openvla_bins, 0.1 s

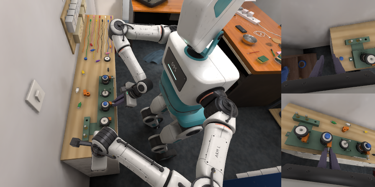R -152 58 864, -67 36 65, -10 -91 40, 10. L -200 284 634, -36 56 75, -12 -82 56, 35. Base. Camera 1617, 10 -57 -82

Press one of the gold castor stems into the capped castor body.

128 128 128 128 128 128 51 128 128 128 128 128 128 70 128 128 128
